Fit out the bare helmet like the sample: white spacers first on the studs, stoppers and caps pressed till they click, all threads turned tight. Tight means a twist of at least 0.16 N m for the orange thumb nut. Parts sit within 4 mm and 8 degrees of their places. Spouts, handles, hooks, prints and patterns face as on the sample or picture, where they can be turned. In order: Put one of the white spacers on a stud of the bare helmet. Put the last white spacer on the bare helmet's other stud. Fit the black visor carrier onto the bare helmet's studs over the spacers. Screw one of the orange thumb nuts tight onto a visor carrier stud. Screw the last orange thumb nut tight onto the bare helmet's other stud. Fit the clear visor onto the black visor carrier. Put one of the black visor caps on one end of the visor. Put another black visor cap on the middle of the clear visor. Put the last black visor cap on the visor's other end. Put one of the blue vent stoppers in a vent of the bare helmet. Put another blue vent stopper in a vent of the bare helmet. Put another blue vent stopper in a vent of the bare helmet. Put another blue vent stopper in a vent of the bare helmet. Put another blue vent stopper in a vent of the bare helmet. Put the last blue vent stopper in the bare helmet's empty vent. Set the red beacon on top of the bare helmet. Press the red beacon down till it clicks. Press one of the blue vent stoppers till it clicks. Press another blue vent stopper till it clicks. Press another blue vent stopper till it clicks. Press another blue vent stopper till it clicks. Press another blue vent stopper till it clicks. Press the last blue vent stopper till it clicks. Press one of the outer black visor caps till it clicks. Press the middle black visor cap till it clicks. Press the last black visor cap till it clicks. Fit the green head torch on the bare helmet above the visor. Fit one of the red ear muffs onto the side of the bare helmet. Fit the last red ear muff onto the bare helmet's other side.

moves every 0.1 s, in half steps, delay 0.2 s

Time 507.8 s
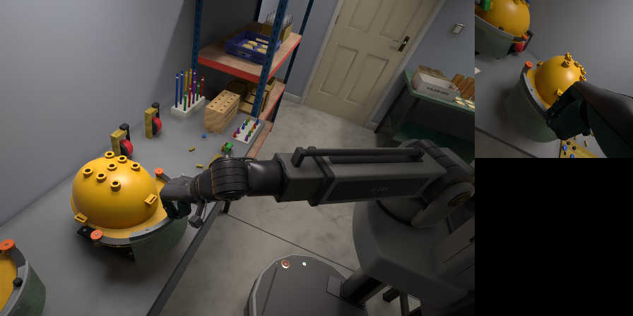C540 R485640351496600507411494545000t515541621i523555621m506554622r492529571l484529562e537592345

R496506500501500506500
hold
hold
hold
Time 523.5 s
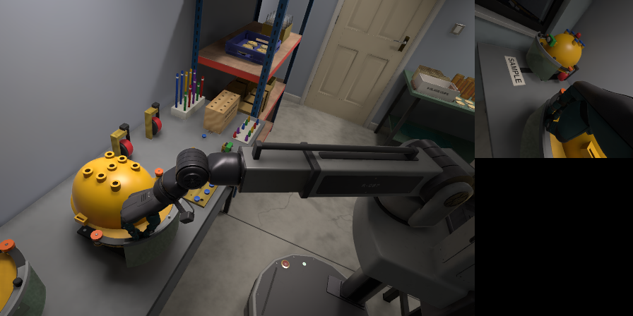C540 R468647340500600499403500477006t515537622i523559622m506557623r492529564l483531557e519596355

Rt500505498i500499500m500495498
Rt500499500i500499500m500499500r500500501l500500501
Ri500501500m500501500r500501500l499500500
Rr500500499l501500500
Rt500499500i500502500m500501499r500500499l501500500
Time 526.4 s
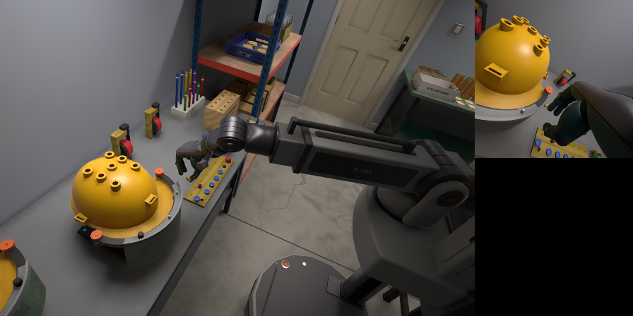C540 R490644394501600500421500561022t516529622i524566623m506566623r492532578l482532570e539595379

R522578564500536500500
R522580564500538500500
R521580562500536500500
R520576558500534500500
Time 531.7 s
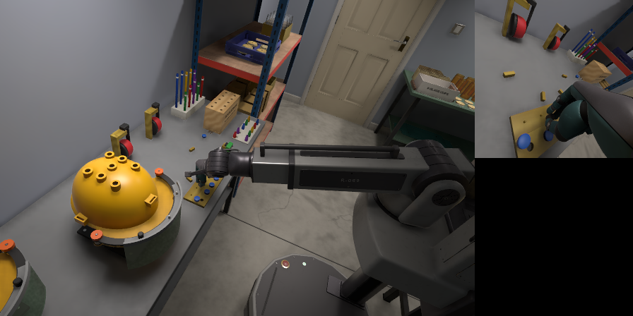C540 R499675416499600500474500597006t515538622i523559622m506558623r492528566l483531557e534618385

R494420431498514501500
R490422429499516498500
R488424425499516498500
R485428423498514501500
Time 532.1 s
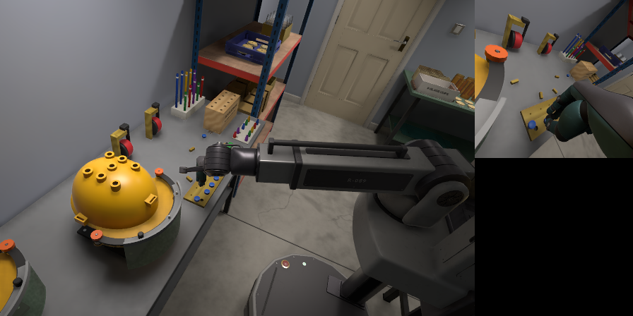C540 R499658400499600500485499599006t515538622i523559622m506558623r492529564l483531557e531603372

R477438418497514499500
R469448416499514498500
R460466412499514498500
R456484410499514498500
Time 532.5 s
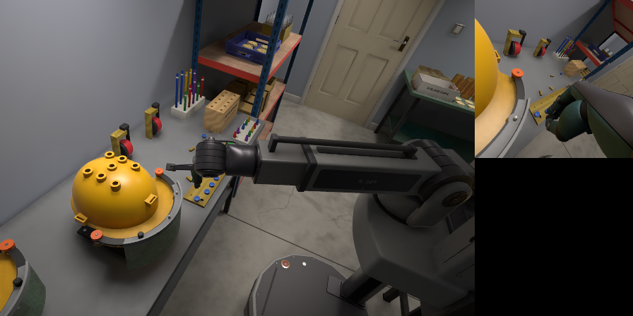C540 R495643382499600500496500600006t515538622i523559622m506558623r492529564l483531557e524592356

R453502416499514498500
R458514429499512498500
R468518449
R479514468
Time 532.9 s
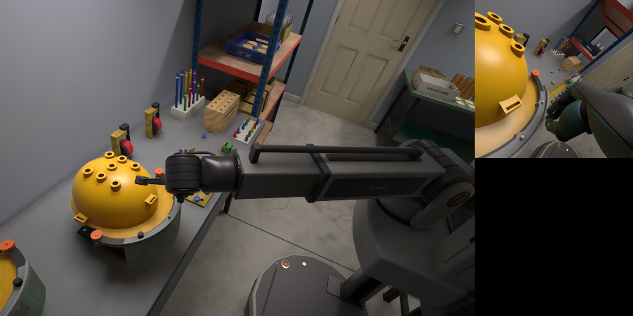C540 R486641363500600501507499600005t515538622i523559622m506558623r492529564l483531557e510591339

R490508487498500501500
hold
hold
hold
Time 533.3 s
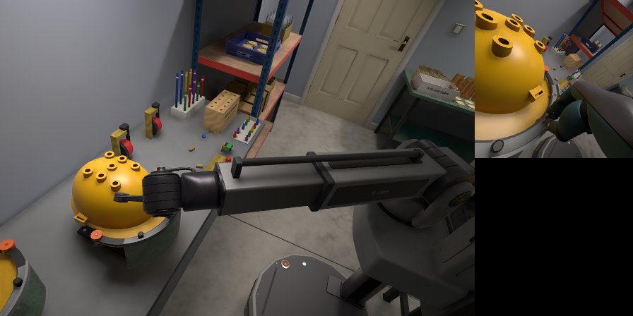C540 R482643357500600500509500600005t515538622i523559622m506558623r492529564l483531557e507593336

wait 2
R498504501
R498508501
R498510501
R499510503
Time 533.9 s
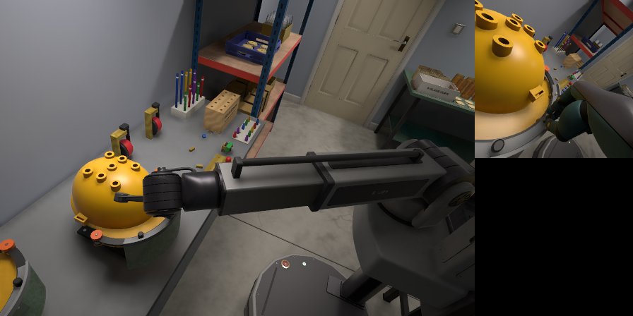C540 R482644356500600500508500600005t515538622i523559622m506558623r492529564l483531557e507594336

R499508503
R499508503
R499510503t500507498i500497499m500495498
R499510503t500508498
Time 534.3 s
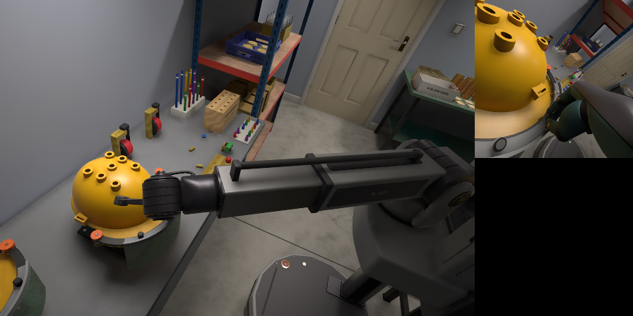C540 R482646356500600500508500600005t515538622i523559622m506558623r492529564l483531557e507595336

R499498503t499510497i499496499m500494498
Rt499511496i499496499
hold
hold
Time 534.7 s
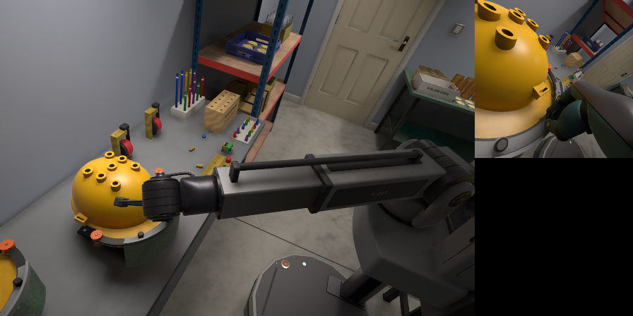C540 R482646356500600500508500600006t515537622i523559622m506558623r492529564l483531557e507595336

hold
hold
Rt499507497i500497499m500496498r500500499
Rt500502500i500499500m500499500r500500499
Rt500499500i500501500m500501500r499500500l499500500
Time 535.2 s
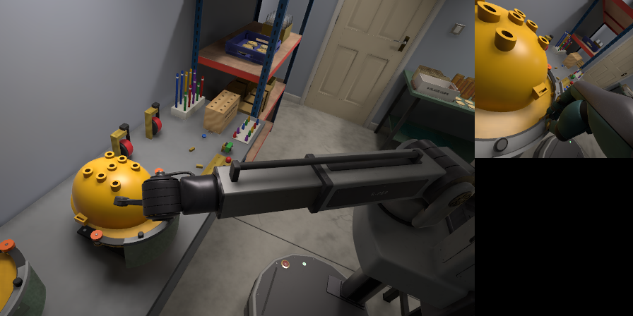C540 R482646356500600500508500600006t515537622i523559622m506558623r492529564l483531557e507595336

R501500502r499500500l500500499
Rt500499500i500501500m500501500r500500499l501500500
Rt499499500i500501500m500502500r501500500l501500500
Rt499495500i499504501m500505500
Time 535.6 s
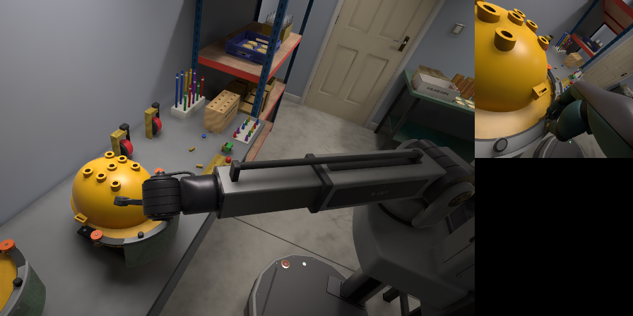C540 R482646356500600500508500600008t516536622i524560622m506559623r492529564l482531556e507595336

Rt499491500i500507501m500509500r500500504l500500502
Rt498490499i500506500m500509499r499499506l500500508
Rt498490500i500503500m500504500r499501509l499501511
Ri500500499m500499500r499501504l500501509
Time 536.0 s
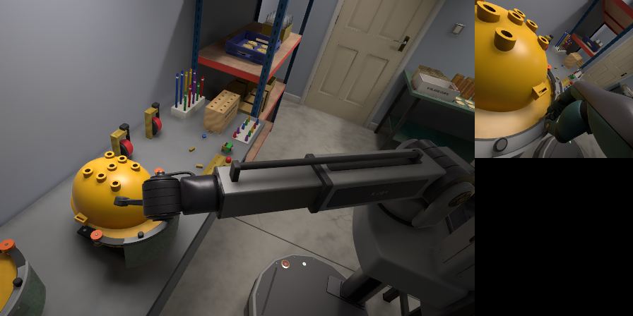C540 R482646357500600500508500600017t517533622i523565623m506565623r493529566l483531557e507595336

Rt497492501i500499500r500501503l500501505
R501496502r500501503
R501486502t496493501l500501502
R501478502t496494501r499501503l500501502
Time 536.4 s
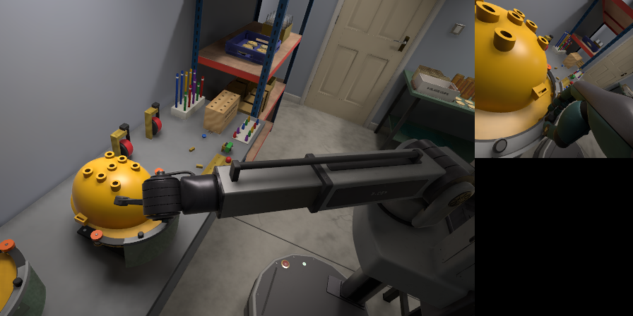C540 R482646357500600500509500600022t517529621i523566623m506566623r492530574l482532567e507595336

R504478507t498499501l500501502
R507484512t501504501l500500502
R509492515500504500500t502505500
R506496515500506500500
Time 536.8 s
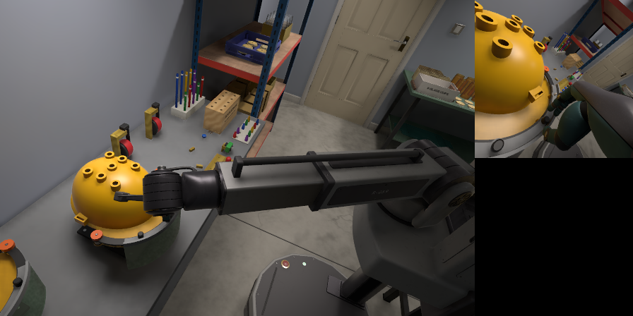C540 R483642357500600500508500600027t513524622i523566623m506566623r491531578l482533569e508591337

R503498510500504500500t501502500l500500501
hold
hold
hold
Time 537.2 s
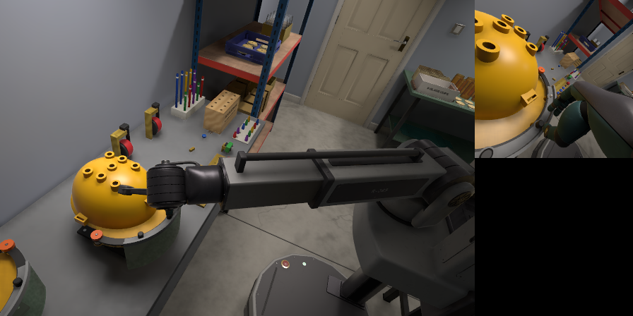C540 R484641359500600500511500599022t515529622i523566623m506566623r491531578l481532570e509591338

Ri500501500
Rt500494501i500508501m500496498
Rt500482502i498521500m499485490
R499500503t500470501i495530497m499480482
Rt500470499i495528495m500477471
Rt500478497i494517495m501485475
